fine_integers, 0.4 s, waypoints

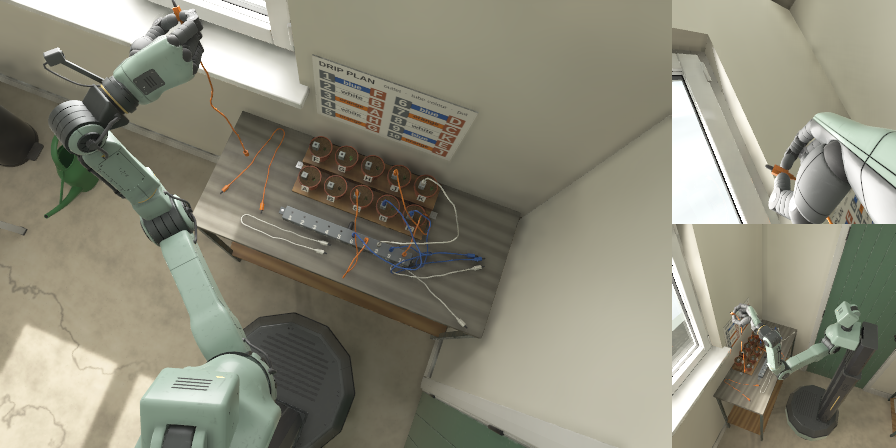R 640 309 802, 96 13 -24, 22 -89 41, 0, tips 24 41 129, 25 67 131, 8 54 76, -13 52 67. Base. Camera 231 -148 1519, 22 10 -97, 38 -92 0
63960,30851,80222,22475,6546,18066,49,2368,4100,12859,2489,6740,13128,812,5377,7580,-1336,5181,6699,0,0,0

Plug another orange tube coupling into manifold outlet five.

57321,25616,77037,22108,5295,17011,59,2472,5001,12457,2580,5912,12611,812,5402,7595,-1333,5126,6729,0,0,1
